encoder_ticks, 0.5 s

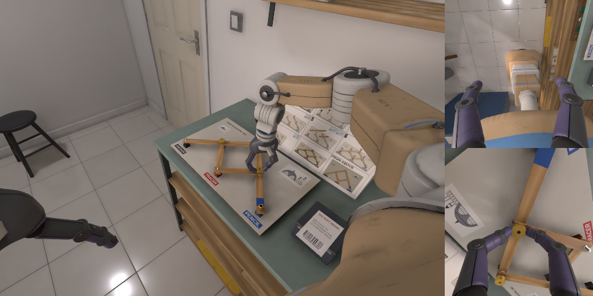R joints 75 56 -91 67 -74 -3 41, 396 -495 66, 0 0 -100, 50 87 0, 20, tips 0 -19 145, 0 18 146. L joints 127 2 -90 105 -81 36 -74, 284 48 350, -1 0 -100, 0 -100 0, 126, tips 0 75 146, 0 -74 147. Torso joints 586. Base. Head -40 42. Camera 81 -57 642, 57 -48 -67, -64 -77 0
2900,2687,1018,2811,1205,2017,2509,20,0,-19,145,0,18,146,3491,2068,1028,3241,1128,2455,1209,126,0,75,146,0,-74,147,586,0,0,2048,1592,2527

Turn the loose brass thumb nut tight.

2852,2682,1111,2788,1168,1977,3249,5,0,-14,144,0,10,144,3490,2068,1028,3242,1129,2454,1210,126,0,75,146,0,-74,147,586,0,0,2048,1593,2527
